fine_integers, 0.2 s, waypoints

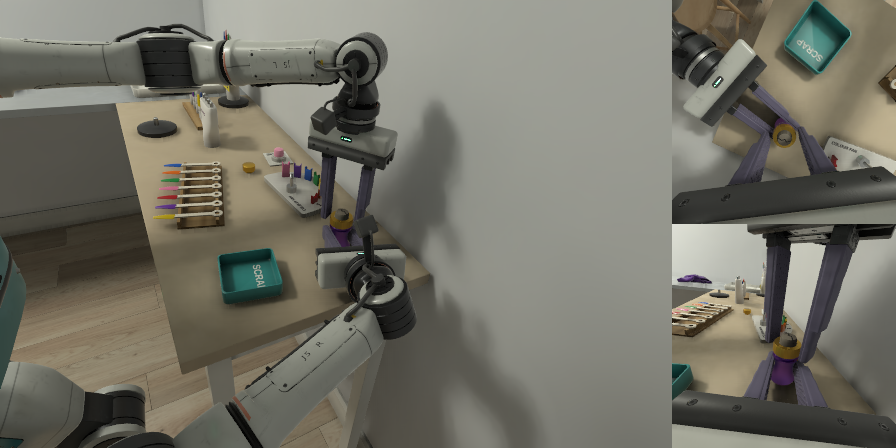R 595 109 21, 19 94 -29, 98 -20 0, 32. L 594 99 67, 0 0 -100, -66 75 0, 51. Base. Camera 333 -380 437, 38 72 -58, 91 -40 10
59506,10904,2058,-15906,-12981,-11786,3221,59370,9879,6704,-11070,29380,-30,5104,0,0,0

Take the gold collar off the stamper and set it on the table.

59473,10926,2056,-15910,-12983,-11782,0,59370,9880,6704,-9517,29920,-31,5104,1,-2,0
